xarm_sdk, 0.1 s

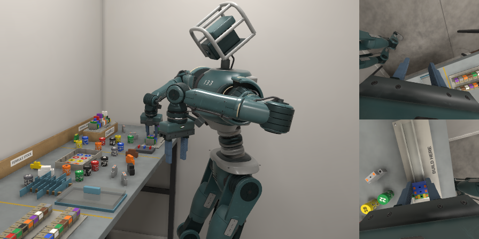R 251 -417 934, -11 -25 -96, -90 45 -1, 35. L 326 372 1080, -1 0 -100, 90 43 -1, 50. Base. Camera 611 1419 1457, -26 -94 -23, -97 26 4
right.set_servo_cartesian([251.2, -416.8, 934.3, -179.3, -15.8, -116.6])
right.set_gripper_position(269)
left.set_servo_cartesian([325.7, 371.6, 1079.8, -179.6, -0.3, 115.5])
left.set_gripper_position(385)
base.move(0.0, 0.0, 0.0)

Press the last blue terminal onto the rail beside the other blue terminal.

right.set_servo_cartesian([250.5, -417.5, 918.3, -179.8, -15.4, -116.5])
right.set_gripper_position(174)
left.set_servo_cartesian([326.6, 370.2, 1080.0, -179.5, -0.4, 115.5])
